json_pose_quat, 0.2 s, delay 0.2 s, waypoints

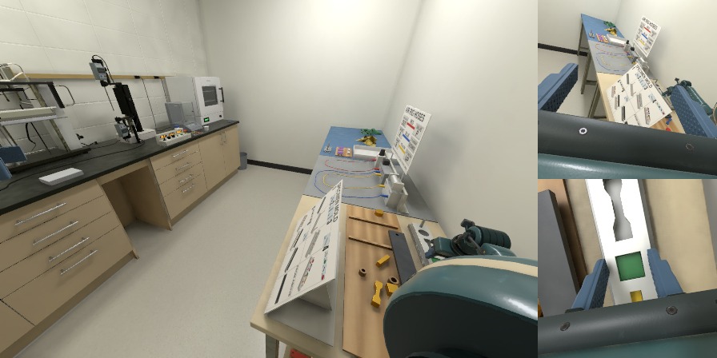R 203 -763 50, 30 -34 -89, -76 -65 -1, 47. L 412 140 517, 34 -94 -7, -93 -35 13, 110. Base. Camera 110 -41 597, 78 -40 -48, -46 -89 0
{"right": {"position": [0.203, -0.763, 0.050], "rotation": [0.093, 0.882, -0.410, 0.213], "gripper": 0.047}, "left": {"position": [0.412, 0.140, 0.517], "rotation": [0.427, 0.624, -0.380, 0.532], "gripper": 0.110}, "base": [0.000, 0.000, 0.000]}

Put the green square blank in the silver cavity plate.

{"right": {"position": [0.203, -0.764, 0.048], "rotation": [0.096, 0.882, -0.410, 0.212], "gripper": 0.052}, "left": {"position": [0.412, 0.139, 0.518]}, "base": [0.000, 0.000, -0.001]}
